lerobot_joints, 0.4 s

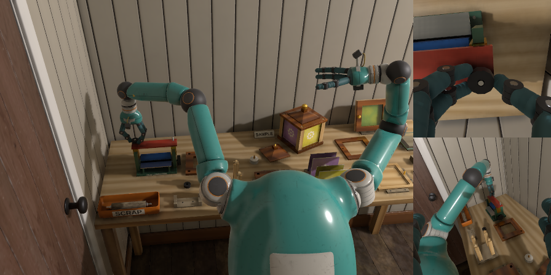R joints 118 66 12 113 118 -85 125, 311 -123 1294, 22 96 -19, 96 -25 -16, 126, tips 0 -75 146, 12 74 147, -12 74 147. L joints 159 41 118 70 -135 -81 -160, 495 566 942, 1 0 -100, 6 100 0, 21, tips 0 20 145, 12 -19 146, -12 -18 146. Torso joints 299. Base. Camera -822 247 1878, 81 1 -58, -1 -100 -3
{"right_j1.pos": 117.7, "right_j2.pos": 66.3, "right_j3.pos": 11.9, "right_j4.pos": 113.4, "right_j5.pos": 117.8, "right_j6.pos": -84.8, "right_j7.pos": 125.1, "right_grip.pos": 100, "right_thumb_x.pos": 0.0, "right_thumb_y.pos": -74.9, "right_thumb_z.pos": 145.6, "right_index_x.pos": 11.5, "right_index_y.pos": 73.6, "right_index_z.pos": 146.7, "right_middle_x.pos": -11.5, "right_middle_y.pos": 73.6, "right_middle_z.pos": 146.7, "left_j1.pos": 159.1, "left_j2.pos": 41.0, "left_j3.pos": 118.5, "left_j4.pos": 70.2, "left_j5.pos": -134.8, "left_j6.pos": -81.5, "left_j7.pos": -160.0, "left_grip.pos": 17, "left_thumb_x.pos": 0.0, "left_thumb_y.pos": 19.7, "left_thumb_z.pos": 144.9, "left_index_x.pos": 11.5, "left_index_y.pos": -18.5, "left_index_z.pos": 146.2, "left_middle_x.pos": -11.5, "left_middle_y.pos": -18.0, "left_middle_z.pos": 146.3, "t1.pos": 299.3, "forward.pos": 0.0, "left.pos": 0.0, "turn_left.pos": 0.0}

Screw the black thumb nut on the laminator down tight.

{"right_j1.pos": 117.5, "right_j2.pos": 66.3, "right_j3.pos": 11.9, "right_j4.pos": 113.5, "right_j5.pos": 117.8, "right_j6.pos": -84.7, "right_j7.pos": 125.1, "right_grip.pos": 100, "right_thumb_x.pos": 0.0, "right_thumb_y.pos": -74.9, "right_thumb_z.pos": 145.6, "right_index_x.pos": 11.5, "right_index_y.pos": 73.6, "right_index_z.pos": 146.8, "right_middle_x.pos": -11.5, "right_middle_y.pos": 73.6, "right_middle_z.pos": 146.8, "left_j1.pos": 151.6, "left_j2.pos": 37.3, "left_j3.pos": 109.0, "left_j4.pos": 71.2, "left_j5.pos": -122.8, "left_j6.pos": -88.0, "left_j7.pos": -122.5, "left_grip.pos": 23, "left_thumb_x.pos": 0.0, "left_thumb_y.pos": 23.5, "left_thumb_z.pos": 145.0, "left_index_x.pos": 11.5, "left_index_y.pos": -23.2, "left_index_z.pos": 146.2, "left_middle_x.pos": -11.5, "left_middle_y.pos": -23.0, "left_middle_z.pos": 146.4, "t1.pos": 299.8, "forward.pos": 0.0, "left.pos": 0.0, "turn_left.pos": 0.0}
